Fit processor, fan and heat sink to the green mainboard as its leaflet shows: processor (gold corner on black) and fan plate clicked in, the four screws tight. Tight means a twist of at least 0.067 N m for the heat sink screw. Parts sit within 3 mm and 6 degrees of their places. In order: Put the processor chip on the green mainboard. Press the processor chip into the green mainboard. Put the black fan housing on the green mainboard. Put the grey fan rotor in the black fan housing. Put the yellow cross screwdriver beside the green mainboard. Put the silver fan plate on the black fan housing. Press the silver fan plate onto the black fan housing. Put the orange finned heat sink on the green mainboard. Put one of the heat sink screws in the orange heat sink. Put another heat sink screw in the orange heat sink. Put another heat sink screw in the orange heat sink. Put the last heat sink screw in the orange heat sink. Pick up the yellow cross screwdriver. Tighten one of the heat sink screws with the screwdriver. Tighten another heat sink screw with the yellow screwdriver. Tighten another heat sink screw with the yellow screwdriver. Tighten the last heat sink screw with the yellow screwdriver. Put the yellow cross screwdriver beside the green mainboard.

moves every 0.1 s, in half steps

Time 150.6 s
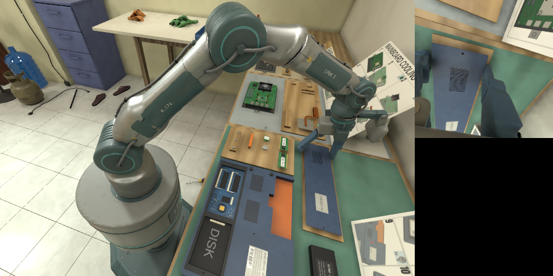C546 R613638359518598491593480469090e514538353

R489500498
hold
hold
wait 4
R498496499501500498491
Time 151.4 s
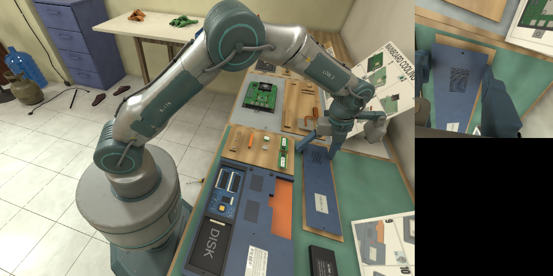C546 R612639359518598492593480468090e513537353

hold
hold
hold
hold
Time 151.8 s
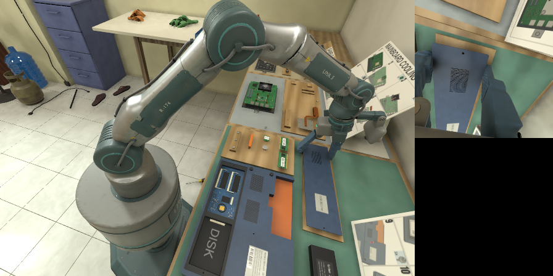C546 R612639359519598492593480468086e513537352

hold
R498498499500500500492
hold
hold
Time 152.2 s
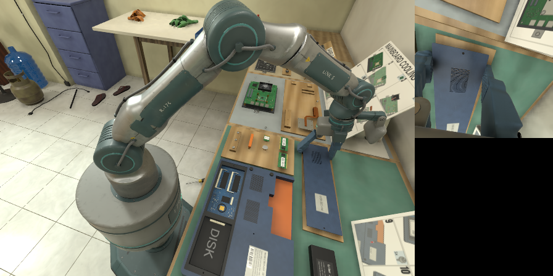C546 R612639359518598493593480468086e513537352

R498498499500500500490
hold
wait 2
R498490499
R497480498
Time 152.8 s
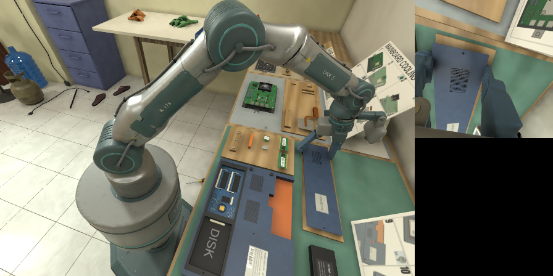C546 R612638360518598493593480468086e513537352

R492470498
R487464499
R480458502
R477454503
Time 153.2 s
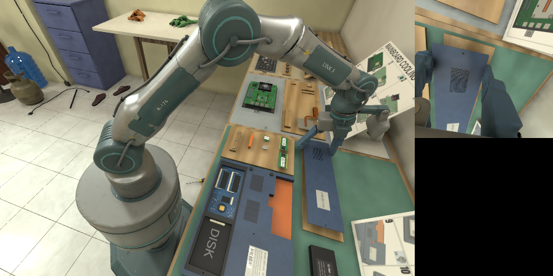C546 R610632360518598493593480468086e510534352

R478458501
R484468500
R490482501
R496492500
